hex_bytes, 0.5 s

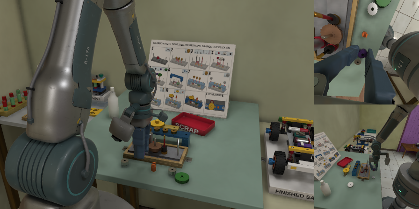R -56 515 768, -3 99 -10, -29 -10 -95, 21. Base. Camera 579, 0 40 91, 100 0 0

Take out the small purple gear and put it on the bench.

7FF7CCA537F97FE800CC7800800800
